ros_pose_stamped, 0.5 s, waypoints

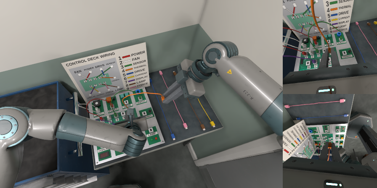R 608 -311 277, -2 48 -88, -100 -3 0, 15. L 611 -143 126, 69 14 -71, 20 -98 0, 11. Base. Camera 334 -225 805, 49 2 -87, -4 -100 -5
right_pose: {position: {x: 0.6076, y: -0.3110, z: 0.2766}, orientation: {x: -0.696, y: 0.675, z: 0.179, w: 0.171}}
right_gripper: {position: 0.0147}
left_pose: {position: {x: 0.6112, y: -0.1427, z: 0.1265}, orientation: {x: -0.920, y: -0.094, z: -0.379, w: 0.038}}
left_gripper: {position: 0.0107}
base: {forward: 0.0000, left: 0.0000, turn_left: 0.000}

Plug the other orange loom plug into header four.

right_pose: {position: {x: 0.6274, y: -0.2592, z: 0.1411}, orientation: {x: -0.734, y: 0.598, z: 0.248, w: 0.206}}
right_gripper: {position: 0.0000}
left_pose: {position: {x: 0.6410, y: -0.0968, z: 0.0878}, orientation: {x: -0.919, y: -0.112, z: -0.376, w: 0.046}}
left_gripper: {position: 0.0000}
base: {forward: 0.0002, left: -0.0002, turn_left: 0.000}
